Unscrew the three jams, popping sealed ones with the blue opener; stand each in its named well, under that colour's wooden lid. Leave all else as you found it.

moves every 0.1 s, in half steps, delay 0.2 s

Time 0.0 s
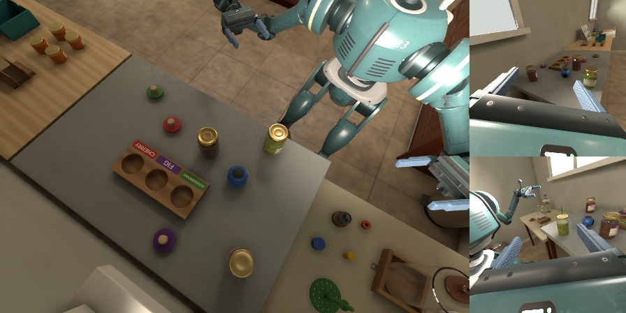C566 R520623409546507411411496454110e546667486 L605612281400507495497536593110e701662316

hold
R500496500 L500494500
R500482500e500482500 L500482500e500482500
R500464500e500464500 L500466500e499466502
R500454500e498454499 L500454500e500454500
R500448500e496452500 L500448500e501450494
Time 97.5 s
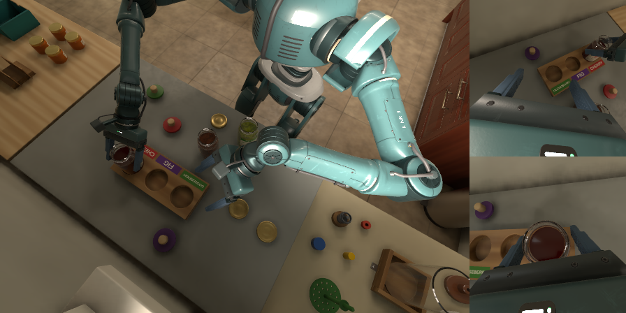C566 R416656309473572436408500539086e434596417 L483628282433571479470500595092e593601280

R506488510 L502504520500514500500
R509472517 L502506532500524500500
R509460524 L504508541500530500500
R510454527 L504510549499534497500
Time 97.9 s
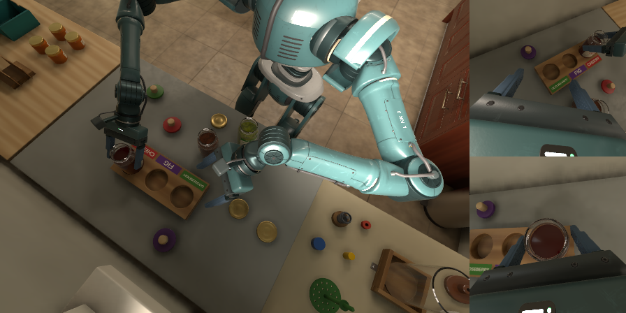C566 R417655311473572435408501539086e433596418 L483629284432571483476500597092e594602280

R510454527 L503510550499536497500
R509454528 L503510550501536498500
R510456531 L506510550501536498500
R510462538 L506510550500536500500
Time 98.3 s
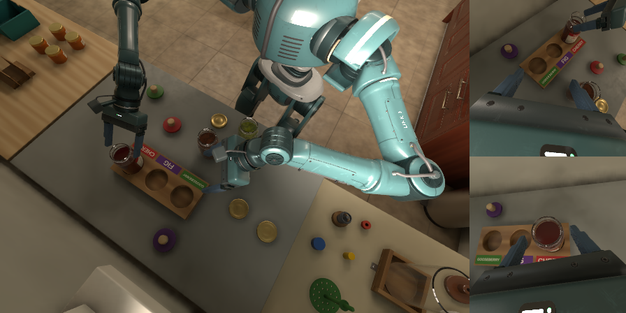C566 R419645316473572435408500539086e431591425 L484631294430572500500501600092e595602280

R508468542e496476542 L504510549500534500500
R506474545 L506510550499534497500
R506478550 L507512548499536497500
R506478552 L507510548501536498500
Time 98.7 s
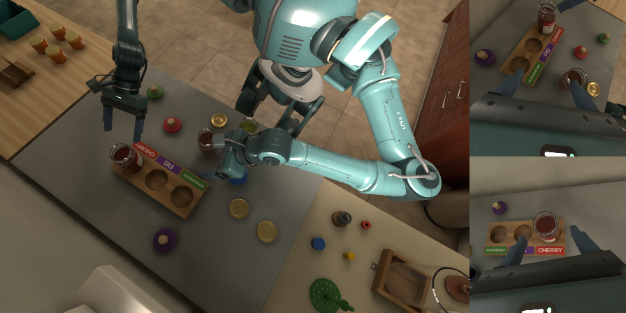C566 R422636325473571435408500538086e430586433 L485633307434572521530500595092e595604280

R506478550502500501500 L507510548501534498500
R507480548 L507512548498534499500
R506480545 L507510543498534499500e480500498
R505486535500500500500 L506506534501526498500e482500499
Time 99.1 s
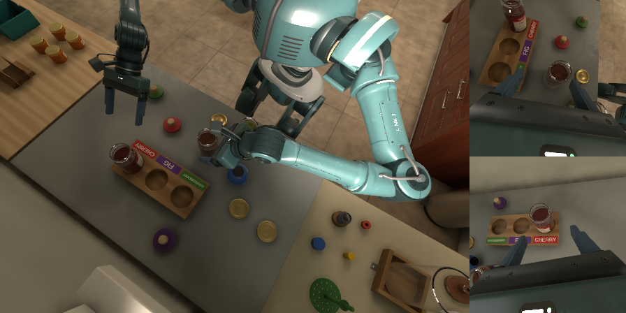C566 R423631337473572436408500538086e430584445 L486636317443573537554500584092e591606280

R503492523 L504504521501516498500
R501496510 L503504511
hold
hold
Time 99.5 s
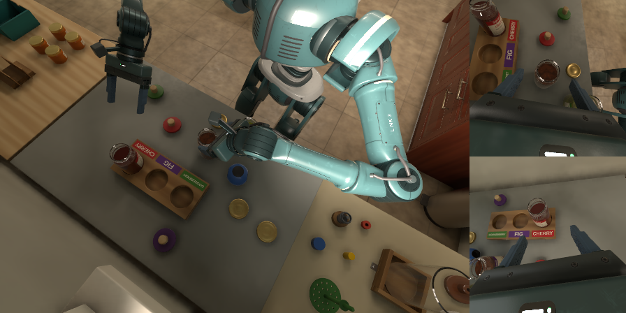C566 R424628344473572436408499538086e431583453 L487637324450574546568500573092e587606280

hold
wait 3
L493516505
L487534511
L478558522
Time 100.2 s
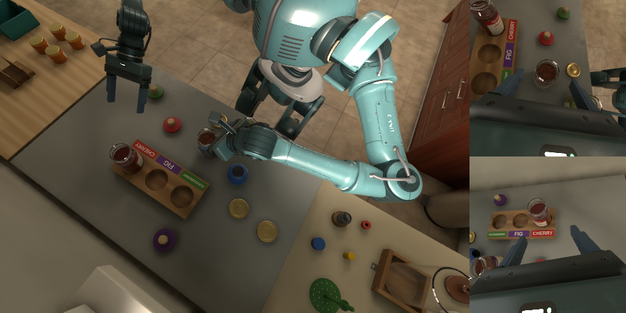C566 R424628344473572436408499538086e431583453 L487638324450574546568500574092e587606280

L470572527499500502500
L469572529
L474560524
L481540517
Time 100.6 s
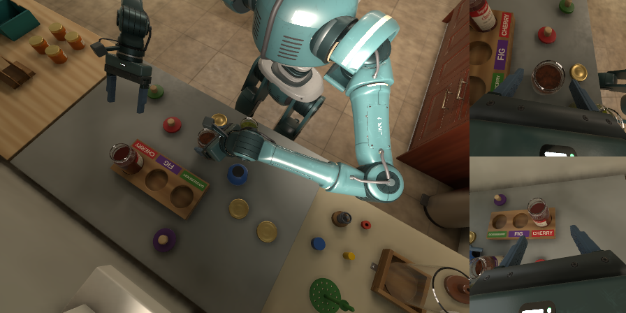C566 R424628344473572436408499538086e431583453 L482651329450574546568500573092e582612281

L488522509
hold
L499502502
hold
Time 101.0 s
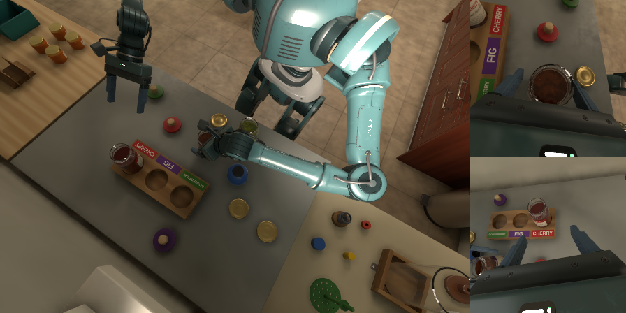C566 R424628344473572436408499538086e431583453 L478659332450574546568500573092e577617283

hold
L500498500500500500467
hold
L500500500
hold
